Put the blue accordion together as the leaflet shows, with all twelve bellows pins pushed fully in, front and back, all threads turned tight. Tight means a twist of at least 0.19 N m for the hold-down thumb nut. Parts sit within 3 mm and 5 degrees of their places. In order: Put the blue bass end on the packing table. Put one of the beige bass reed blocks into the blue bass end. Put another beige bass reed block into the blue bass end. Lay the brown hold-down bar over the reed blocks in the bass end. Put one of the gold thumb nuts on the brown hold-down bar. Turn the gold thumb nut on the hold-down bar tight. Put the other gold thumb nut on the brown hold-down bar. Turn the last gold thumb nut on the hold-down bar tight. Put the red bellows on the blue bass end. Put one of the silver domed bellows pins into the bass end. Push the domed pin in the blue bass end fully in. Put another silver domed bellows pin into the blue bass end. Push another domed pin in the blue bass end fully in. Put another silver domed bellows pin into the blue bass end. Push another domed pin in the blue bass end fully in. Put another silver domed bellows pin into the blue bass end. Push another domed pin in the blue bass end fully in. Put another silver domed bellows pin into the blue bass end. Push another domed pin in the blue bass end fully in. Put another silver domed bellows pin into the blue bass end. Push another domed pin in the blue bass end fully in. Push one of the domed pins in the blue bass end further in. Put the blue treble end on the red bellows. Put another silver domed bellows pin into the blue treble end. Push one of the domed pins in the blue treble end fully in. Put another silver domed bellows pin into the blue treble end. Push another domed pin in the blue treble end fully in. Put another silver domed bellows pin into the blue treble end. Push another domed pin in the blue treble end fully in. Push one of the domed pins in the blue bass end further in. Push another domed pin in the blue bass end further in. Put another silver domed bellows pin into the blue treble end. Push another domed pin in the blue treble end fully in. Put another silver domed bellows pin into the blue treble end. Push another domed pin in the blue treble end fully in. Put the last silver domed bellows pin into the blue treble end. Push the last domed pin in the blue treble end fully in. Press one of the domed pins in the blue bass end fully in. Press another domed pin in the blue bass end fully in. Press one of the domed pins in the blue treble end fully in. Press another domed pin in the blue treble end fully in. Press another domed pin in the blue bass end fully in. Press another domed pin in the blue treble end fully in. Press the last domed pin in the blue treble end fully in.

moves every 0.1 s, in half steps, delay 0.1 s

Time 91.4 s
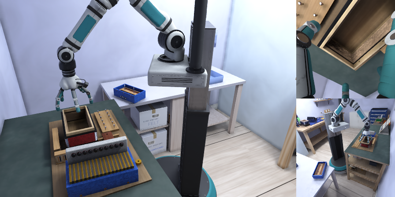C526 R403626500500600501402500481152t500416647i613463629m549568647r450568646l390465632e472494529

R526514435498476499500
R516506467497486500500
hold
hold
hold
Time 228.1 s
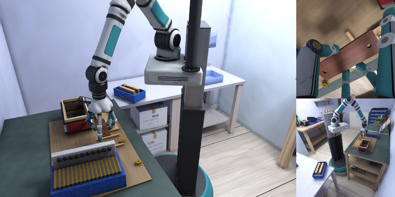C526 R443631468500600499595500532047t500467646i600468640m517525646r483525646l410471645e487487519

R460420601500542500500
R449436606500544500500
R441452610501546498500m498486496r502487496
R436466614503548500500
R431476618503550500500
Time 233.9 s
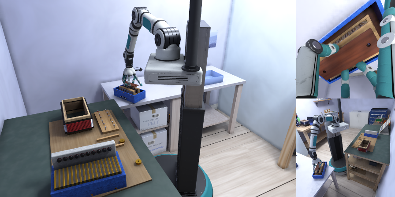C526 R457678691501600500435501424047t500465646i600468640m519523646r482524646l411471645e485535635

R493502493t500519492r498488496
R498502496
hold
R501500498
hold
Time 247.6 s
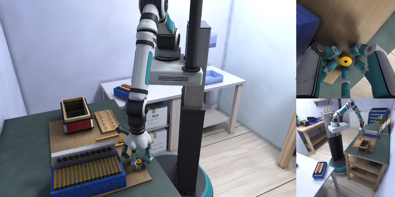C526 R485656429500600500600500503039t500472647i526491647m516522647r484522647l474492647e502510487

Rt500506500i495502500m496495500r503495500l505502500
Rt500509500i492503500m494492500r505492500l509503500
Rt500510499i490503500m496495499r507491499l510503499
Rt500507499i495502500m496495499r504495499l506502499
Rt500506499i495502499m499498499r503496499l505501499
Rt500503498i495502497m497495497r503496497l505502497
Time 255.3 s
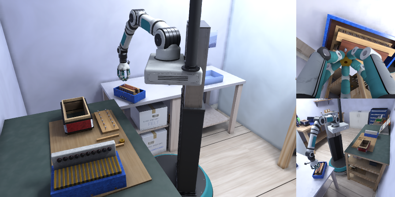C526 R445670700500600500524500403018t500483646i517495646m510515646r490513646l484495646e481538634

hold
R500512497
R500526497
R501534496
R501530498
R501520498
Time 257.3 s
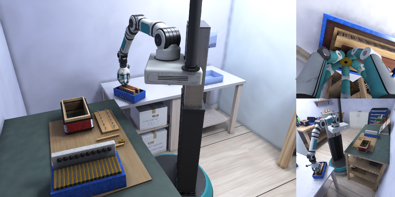C526 R445680700500600500524500403018t500483646i517495646m510515646r490513646l484495646e480546635

R501502498
R501500498
hold
hold
R501498498
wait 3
R501498498500520500500t500510495i484502492m486487490r510487491l516506490
R501500498500542500500t500508496i487501494m488489492r508489493l514505492
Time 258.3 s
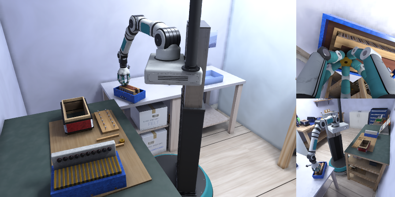C526 R445680700500600500522500403018t500483646i517495646m511515646r490513646l484495646e480547635

R501500498500570500500t500507497i490501495m489491493r507490494l512504494
R501500498500594500500t500505497i491501496m490492494r505492495l510504495
R501500498500606500500t500505498i493501497m491494495r504493496l508503496
R501500498502610501500t500504498i495500498m493495496r503495497l507503496
R501500498502610501500t500503499m494496497l506503497
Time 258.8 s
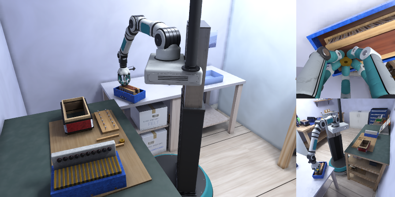C526 R445680700500600500449500414019t500482646i517494646m511515646r490514646l484495646e480547636

R501500498499608502500i496500498r503496498
R501500498499608502500m495496497r502496498l505502497
R501500498500610500500t500503499i497501499m496497498r502497499l505502498
R501500496500610500500t500502499m498496498r500497499l504501498
R501500496502608501500i497502499
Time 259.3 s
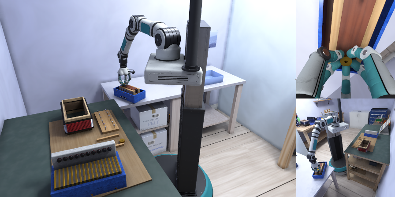C526 R445680700500600500400500507019t500481647i518493647m509516646r491514646l483495646e481547636

R501500496502608501500i498502499m500497499r499497499l503501498
R501500496500610500500t500502499r499498500l503501499
R501500496499610502500
R501500496499608502500t500503498m500497499r500498499l504501498
R500500497500608500500
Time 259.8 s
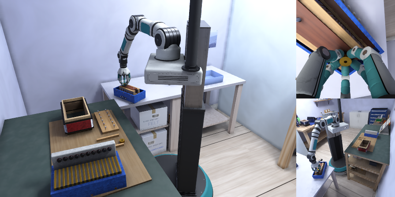C526 R445680700500600501451499587020t500481647i518493647m510515646r489514647l483495647e481547636

R500500497500608500500i498502499
R500498497502608501500t500505498i495503498m499494498r502495498l506502497
R500498497502610501500t500508497i491504496m497491496r504492496l510503495
R500498497502610501500t500508496i490504495m496490495r505491495l511503494
R498498499499608502500i492503495l511502495
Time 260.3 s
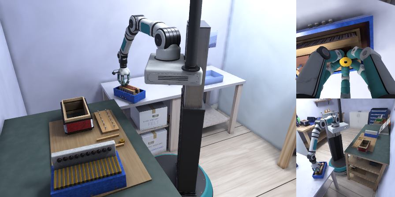C526 R445681700501600501547499588019t500482647i517494646m510515646r490514646l483495646e480547635

R498498499499608502500t500506497i493502496m498492496r503493496l508501496
R498498499502610501500t500505498i495502497m498493497r503494497l507501497
R498498499502610501500m499493497
R498498499502608501500i494502497
R498498499500608500500
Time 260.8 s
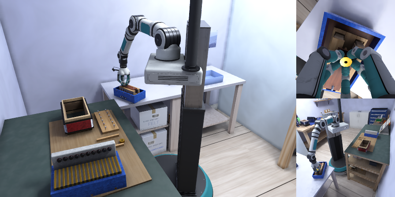C526 R445681700500600500600500509019t500482647i518494646m510515646r490514646l484495646e480547635

R500498500500608500500i495502497m499493497r502494497l506501497
R500498500502608501500t500504498i495502498r501495498l505501498
R500498500502602501500i496502498m499494498
R500498500500566500500l505500498
Rt500503498m500495498
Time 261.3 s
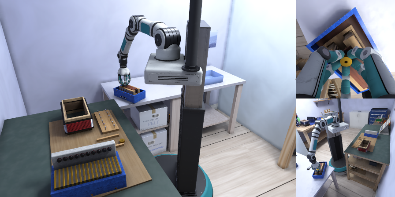C526 R445681700500600500571500430020t500482647i518494646m511515647r490514646l484495646e480548636

Ri496502498r500496498l504500498
R500498500502500501500
Rt500505498i494502497m498493497r502494497l506501497
Rt500507497i491503496m496490495r503491496l509502496
R502498501500500500500t500506497i492503496m497492496r503493496l507502496
Rt500502499i498501499m499497499r501498499l502500499
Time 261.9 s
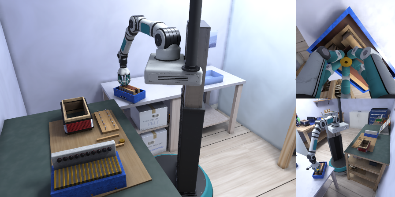C526 R445681700500600500570500428019t500482646i518494646m511515646r490514646l484495646e480548636

Rt500499500i501500500m501500500r500501500l499500500
Rm501501500r499501500
Rt500498500i501499500m501501500l499499500
Ri502499500m501501500r499501500l499499500
R501496498t500496500i504499500m502502500r498502500l497499500
Rt500495500i505499500m504504500r496505500l494498500
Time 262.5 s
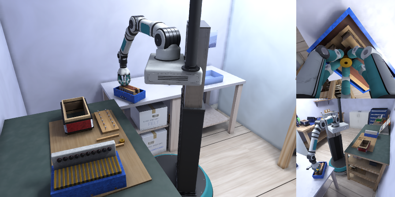C526 R445681700500600500570500428025t500479646i520493646m512518647r489517646l482494646e480548636

Ri504499500m503503500
Rr497503500
R501498498500496500500t500499500r499501500
R501498498500480500500
R502498497500460500500
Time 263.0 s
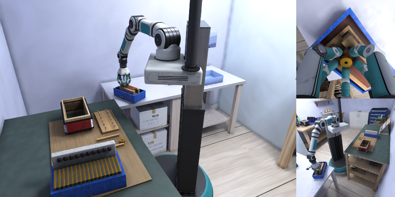C526 R445681700500600500574500433034t500475646i524493646m515521647r485521646l476492646e480548636

R502498497500432500500
R501496498500408500500
R501496498500396500500
R501496498500394500500
R501498498500394500500
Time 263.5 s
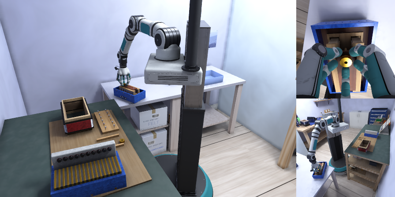C526 R445681700501600500600499507034t500475646i524493646m515521647r485521646l476492646e480547635

R501498498500394500500
R503498500500394500500
R503498500500394500500
R501498498500394500500
R501496498500394500500
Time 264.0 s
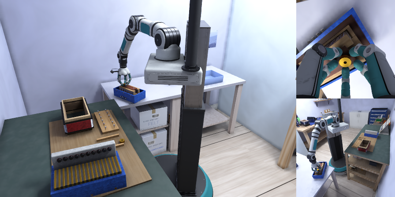C526 R445681700501600501558499581034t500475646i524493646m515521647r485521646l476492646e480547635

R501496498500394500500
R502498497500394500500
R502498497500394500500
R503498500500394500500
R503498500500394500500
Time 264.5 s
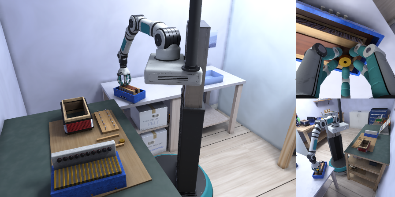C526 R445681700500600501456499590034t500475646i524493646m515521647r485521646l476492646e481547635

R502498497498394499500
R501496498500396500500
R501498498500396500500
R501498498500394500500
R501498498500394500500
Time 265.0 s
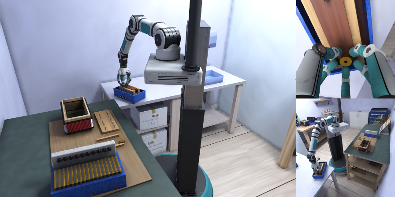C526 R445681700500600500403500524034t500475646i524493646m515521647r485521646l476492646e481547636

R501496498500394500500
R501496498500394500500
R501496498500394500500
R501498498500394500500
R503498500502394501500
